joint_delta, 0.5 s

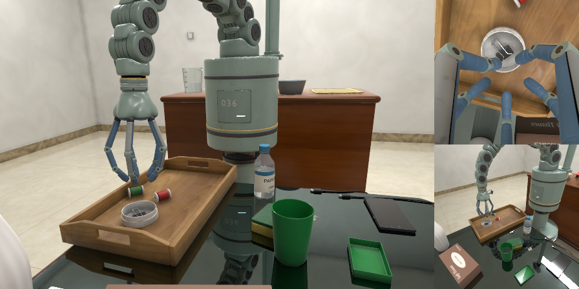R joints 21 23 -7 16 6 14 -64, 581 -126 124, 7 -2 -100, 62 79 3, 42, tips 0 -20 191, 27 -9 192, 18 25 192, -18 25 192, -27 -9 192. Torso joints 8. Camera 1115 230 365, -92 -28 -27, -28 96 -3

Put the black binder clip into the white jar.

R484464509524520505477564t500460501i531490500m518525500r482525500l469490500
